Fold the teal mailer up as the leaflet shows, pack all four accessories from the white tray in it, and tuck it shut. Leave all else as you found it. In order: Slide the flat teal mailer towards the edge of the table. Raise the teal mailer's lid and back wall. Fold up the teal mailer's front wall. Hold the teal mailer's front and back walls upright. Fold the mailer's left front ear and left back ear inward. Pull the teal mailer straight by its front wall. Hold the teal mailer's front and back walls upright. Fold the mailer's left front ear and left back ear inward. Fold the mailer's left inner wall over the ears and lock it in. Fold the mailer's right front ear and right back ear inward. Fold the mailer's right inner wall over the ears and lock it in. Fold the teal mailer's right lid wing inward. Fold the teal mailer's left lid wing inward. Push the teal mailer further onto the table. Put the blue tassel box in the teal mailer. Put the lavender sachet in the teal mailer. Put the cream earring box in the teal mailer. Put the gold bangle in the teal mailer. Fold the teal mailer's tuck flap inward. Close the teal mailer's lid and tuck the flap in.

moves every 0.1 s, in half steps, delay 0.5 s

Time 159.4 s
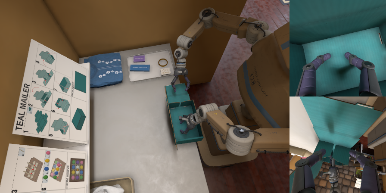C562 R537769398495570429594527520063t500460646i500540647e579698478 L532781337460592505508498600037t500527646i500474646e576687290

R551534523541480566500
R542544523540488559500
R533556521537494551500e533590484
R523566520530498535500
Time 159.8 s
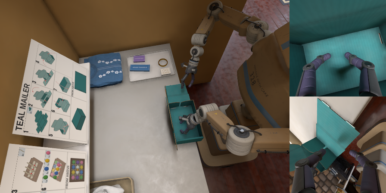C562 R546772404474575440572557540063t500460646i500540647e592696489 L532781337460592505508498600037t500527646i500474646e576687290

R514568514520502523500
R503562503510502513500
R494556497
R482546496 Lt500500499
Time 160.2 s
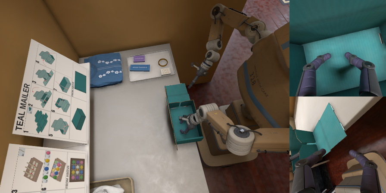C562 R557780411444571457531566568063t500460646i500540647e601703493 L532781337460592504508499600037t500527646i500474646e576687290

R472540494500500503500
R462522493
R456506493
R469496494 Lt500500501
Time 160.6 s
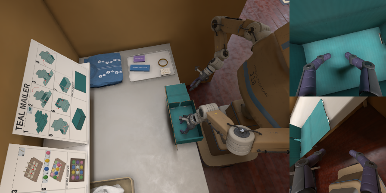C562 R559793413435568465523561576063t500460646i500540647e604719487 L532781337460592504508499600037t500527646i500474646e576687290

hold
hold
R501498499
R500496497t500505500i500495500
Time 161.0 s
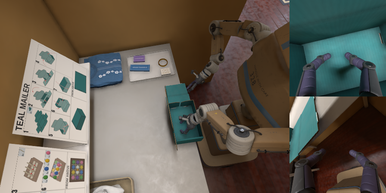C562 R552801413434566465521562576063t500460646i500540647e602723483 L532781337460592504508499600037t500527645i500474646e576687291

R497478494499500499500t500512500i500488500
R494460492496500499500t500512500i500488500 Li500472503
R496452490493498499500t500503499i500495499
R497454486490498499500t500512497i500481495e494470514
R500456477484498496500t500522493i500468488
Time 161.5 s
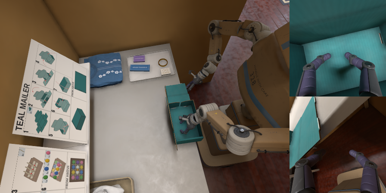C562 R549801412434566465522561576063t500460646i500540647e600722483 L532781337460592504508499600036t500527646i500474646e576687291

R501458467479494493500t500523492i500467486
R501456459476488490500t500491503i500511504
R500452455476482487500t500479507i500523509 Lt500501500
R496448450477474486500t500476507
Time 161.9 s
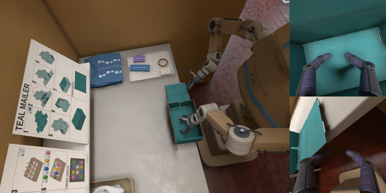C562 R548795411435566463522563574041t500471646i500529647e599719485 L532781337460592504508499600036t500527646i500474646e576687291

R493446450480468486500t500483504 Li500474504
R487446450490460490500 Li500477504
R482446453500454497500
R483442452506450503500t500498500 Li500480503
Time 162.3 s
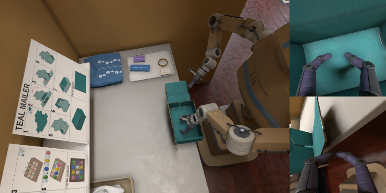C562 R549787406438563454522571567000t500491639i500503637e598713487 L532781337460592504508499600036t500527646i500474646e576687291

R486444455508454506500t500500499 Li500481503
R493460470507470504500t500502499 Li500482503
R499484487t500502499 Li500483503
Rt500502500 Li500484503
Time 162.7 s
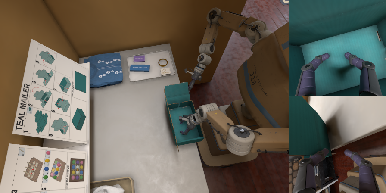C562 R548776395457560432514578560044t500466648i500526646e594706488 L533781336460592504508499600041t500527646i500469647e576687291

Rt500503500 Li500485504
Lt500502500i500486504
Rt500502500 Li500487504
Rt500501500 Li500488504
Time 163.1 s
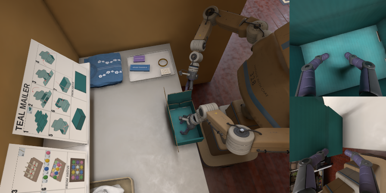C562 R545766387477562425493576565042t500467647i500526647e586700484 L532781336460592503508500600042t500527646i500468647e576687291

Rt500501500 L506516494506500497500i500488504
L506500497506500500500t500500501i500488504
L506492494507498501500i500489504
L503492489506496500500t500499500i500491502
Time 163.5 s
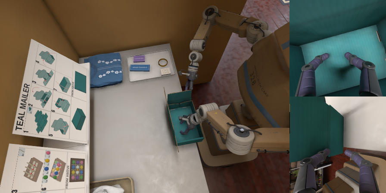C562 R545766386478562425492576565038t500471646i500526647e586700484 L532781336460592503508500600042t500527646i500469647e576687291

Rt500499500 L503494483503494497500i500497500
R504496499 L504496476501490496500i500502499
L503502480i500509497
L504508490501496499500i500511497
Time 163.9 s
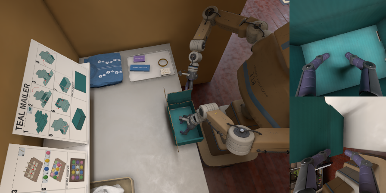C562 R545766386478562425492576565036t500473646i500526647e586700484 L533780336460592504508500600043t500529646i500469649e576686291

L504516496i500509497
L506526500i500508498
L506528503i500508499
L507526504i500508500
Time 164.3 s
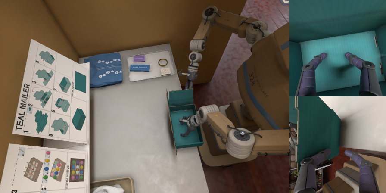C562 R545766386478562425492576565037t500473646i500526647e586700484 L533779333461592503503498600049t500528646i500462650e576685288

Li500510500
Rt500499499 Lt500500501
Li500511501
R496486484501494499500 Li500512501
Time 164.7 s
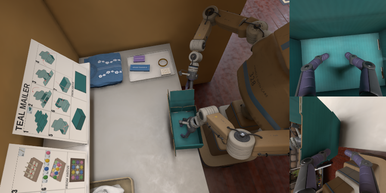C562 R545765386477562425492576565037t500473646i500526647e586700484 L532781331461592502501499600042t500528646i500469646e576687287

R487470462504488496500 Li500513501
R486468443508488497500 Li500514501
R492480435514494500500t500500501e439480442 Li500515501
R497494441528498503500e435474432 Lt500499501i500516501
R500508455544500507500e428464408
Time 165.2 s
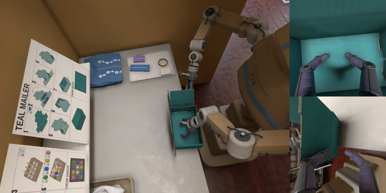C562 R545766386478562425492576565037t500473646i500526647e586700484 L532781331461592502501499600042t500527646i500468645e576687288

R501516467551502511500e432462395 Li500516500
R501520476552504516500e439462383 Lt500498500i500517500
R501524482552506518500t500491503e449464367 Li500518499
R499536484552506521500t500489505e459470357 Li500519499
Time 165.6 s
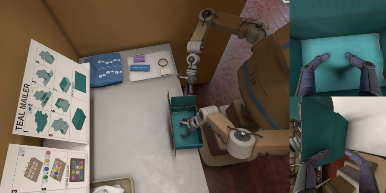C562 R543761376484567427489572568037t500473645i500526647e576697476 L532781331461592501501499600042t500528646i500469646e576687288

R493546487557504523500t500488506e470478340 Lt500498499i500519498
R483548492555504524500t500488507e490478332 Li500519498
R496502499499500499500t500484508i500501500e500500506 L496502499500500500500t500497499
R494504506483500489500t500480510e503520559 L496500501i500517498
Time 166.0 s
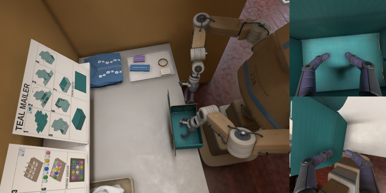C562 R543762370477584451485546587029t500481642i500526647e563689456 L532781331460592500501500600042t500528647i500469647e576687288

Rt500478507e501518513
Lt500502501i500493500
Rt500487502 Lt500504501i500487501
Li500486501
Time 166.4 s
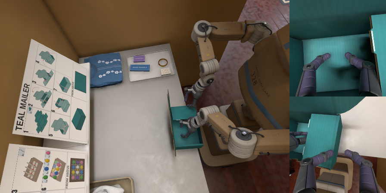C562 R543763368463590477482518597029t500481640i500526647e557679429 L533781330460591500501500600039t500528646i500472647e576687288

R504510496t500488501 Lt500504501
R504510496501500499500 Lt500504501
R504510499484496479500t500489500 L504496493499500501500t500504501
R503508506463492460500 L504494479497502506500t500504501
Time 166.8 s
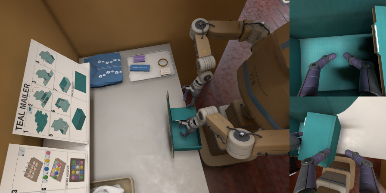C562 R542762369466590472481523595039t500472648i500527647e558682438 L531781330460592501501500600020t500524645i500487645e576686287

R499504507467494467500t500492500 L503494469497508506500t500503501
R499496504t500498500 L503494463497514500500t500500499
R503496497496498499500t500504499 L503496460499516496500t500499499
Rt500506499 L503498469500514497500
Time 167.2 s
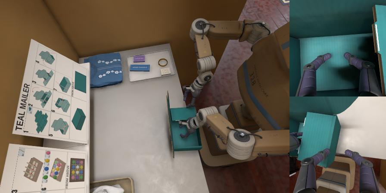C562 R542762369466590472482523596040t500471648i500527647e558682438 L531781330460592501501499600034t500525646i500474646e576686287

R503500500500500500500t500507499 L503502486500510497500t500499500
Rt500506499 L501508496
Rt500506499 L501516499
Rt500505499 L504522499
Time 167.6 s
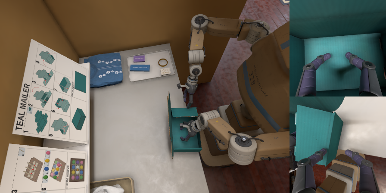C562 R542763370484588455485543589049t500462648i500527647e561687453 L532780325459591502507500600039t500529647i500474646e577684281

Rt500504500 L503526497
Rt500503500
L504524496t500501502
Li500502502
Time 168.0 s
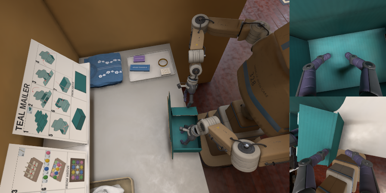C562 R542762369485587454484544588043t500468646i500527647e562688454 L532781321461592505514500599037t500527646i500473646e577684276

hold
hold
R508494494487518487500i500499500
R518486487472534477500t500500501 Lt500502502i500502502
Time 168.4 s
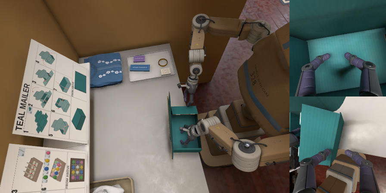C562 R542762370484587454484544588038t500473646i500527647e562688453 L532781321460591506514500599038t500526645i500472645e577685276

R521484479466528477500
R518486470467516484500 Li500502502
R517488458473506490500t500499500 Li500503502
R516494451483500494500 Lt500502502
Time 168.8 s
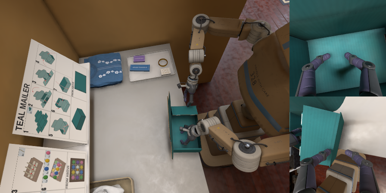C562 R542762369485587453484544588038t500473646i500527647e562688453 L532781321460591506514500599037t500527645i500472646e577685276

R511504455504498499500t500498500
R510514462524498504500
R506516472541498510500
R501516479552498516500t500501500
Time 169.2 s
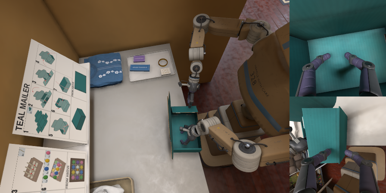C562 R546760365487578438508563577036t500474646i500527647e565694461 L532781321460591506514500599037t500527646i500473646e577684276

R496520482558496518500i500498500e476438349
R489524486558496521500t500506498i500492498
R476526490542500523500t500506498i500489498
R460530491523502520500 Lt500502501
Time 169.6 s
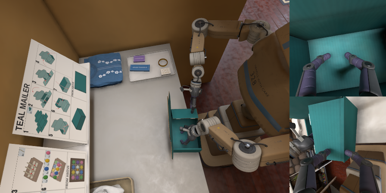C562 R548761357488578439508562578039t500472646i500528647e562695452 L532781321460591506514500599037t500527646i500473647e577684276

R446536494508502517500t500502500
R435540494501502516500i500488498
R434540493500502511500t500502500i500486497
R441536491t500504499i500484497
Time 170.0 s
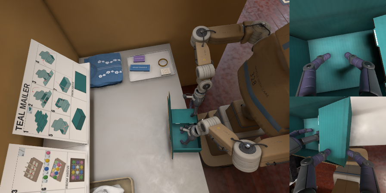C562 R547765354479594472500528596040t500474646i500531647e557684424 L532781321460591506514500599037t500527647i500473647e577685276

R462524493499500504500t500505499i500482496
R484508493i500480496
Rt500504499i500479495
Rt500504499 Lt500502500
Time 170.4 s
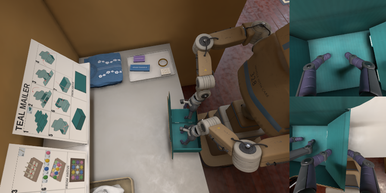C562 R539771354469593482499518598038t500476645i500531647e558686414 L532781321460591506514500599037t500527646i500474647e577685276

R496502493t500505498i500476494 Li500501501
R496506496i500475494
R497510500t500506498i500474493 Lt500501501
R497512500
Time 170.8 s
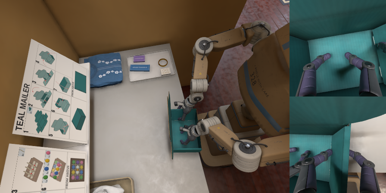C562 R530777354465592484499517598037t500479645i500532646e559690413 L532781321460591506514500599037t500527646i500474647e577685276

R499510499t500506498i500477494
R499506496t500505498
R500506497t500506498i500479494
R499506499t500508498i500478494
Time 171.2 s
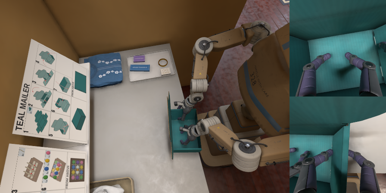C562 R529778354465592484500517599033t500480644i500530645e559690413 L531781320460591505514500599037t500528645i500474646e577685276

R500506500t500509497i500478493 Lt500501502
Rt500510496i500477493
Rt500512496i500477493
Rt500513495i500476492
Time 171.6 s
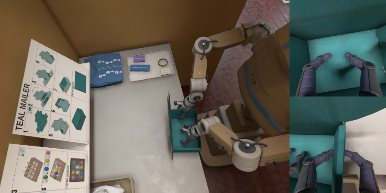C562 R529779355465592484499517598025t500483643i500524644e559691414 L532781321460591505514500599037t500527645i500473646e577685276

Ri500475492
Rt500514494i500474491
Rt500515494i500473490 Lt500502502
hold
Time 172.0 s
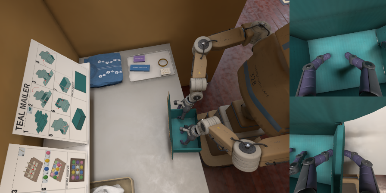C562 R529779356464592483499518598024t500482644i500522643e558691415 L532781321460591505514500599037t500527646i500473646e577685276

Rt500515493i500471488 Lt500503501
Lt500503501
Rt500517492i500469487 Li500503502
Li500502502
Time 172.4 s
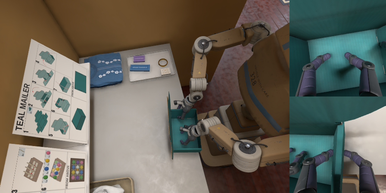C562 R529779356464592483499518598023t500482644i500522644e558691416 L532781321460591506514500599037t500527646i500473646e577685276

Rt500518492i500467486
Ri500466485
Rt500519491i500466484
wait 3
R518504484501500510500t500514494i500473490
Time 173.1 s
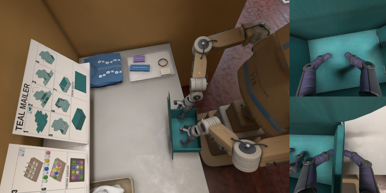C562 R529779356464592483499518598022t500483643i500521643e558691416 L532781320460591506514500599037t500527646i500474647e577685276

R537504475503502520500t500509497i500481494 Lt500502501
R538506473500502523500t500505498i500484496
R528510477499502521500t500501500i500485496 Li500502501
R518512482499502521500t500498501i500484496
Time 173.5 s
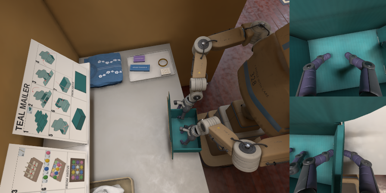C562 R529779356464592483499518598021t500483643i500521643e558691416 L532781320460591505514500599037t500527646i500474647e577685276

R516512484499502518500t500496501i500485496
Rt500496501i500485497
R508506489497500503500i500485497
Rt500499501i500485498
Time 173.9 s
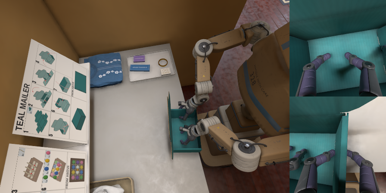C562 R532779355454587486499516599024t500487642i500527646e559692411 L532781321460592505514500599037t500527646i500473647e577684276

Ri500486498 L504526499499500499500
hold
Ri500487498 Lt500503501
Rt500499500i500488498
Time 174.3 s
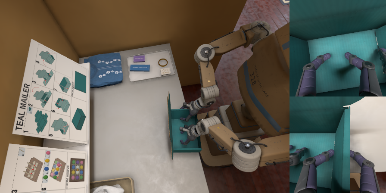C562 R533780354443581487498515599032t500483643i500531646e561695406 L532781321460591505514500599037t500527646i500473647e577685276

R507508490497500503500t500498500i500489499
R508508492497502506500t500497500i500490499
Rt500497501i500490499 Li500501501
R507508493497500500500i500491499 Lt500502502
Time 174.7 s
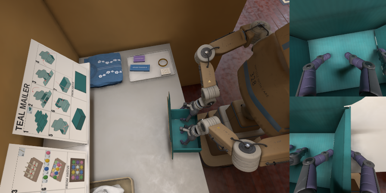C562 R534780353442580487498515599034t500481644i500532646e561695406 L532781321460591505514500599037t500527646i500473647e577685276

hold
Ri500491500
Ri500491500
Ri500492500
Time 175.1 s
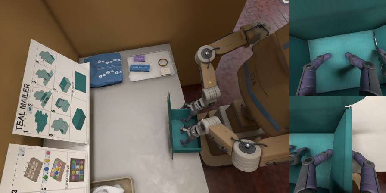C562 R534780353440579487498514599038t500479644i500533646e562696405 L532781320459591505514500599037t500527646i500474646e577685276

hold
Li500502502
Rt500502499i500488499
R503504497496500487500t500512496i500474494 Lt500503502
R499498499496498473500t500522491i500459486
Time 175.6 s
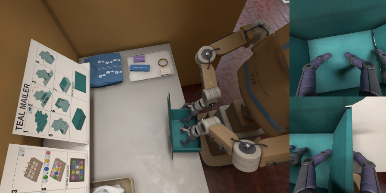C562 R534780353439578487498514599042t500476645i500534646e562696404 L532781321460591506514500599037t500527646i500473646e577685276

R480496503494494460500t500525488i500452479
R465492504492492458500t500516492i500454478
R466486497493496473500t500512495i500460483 Li500502501
R480480492t500509497i500467487 Lt500504501
R492480489t500505499i500475491 Lt500505501
Rt500500501i500480494
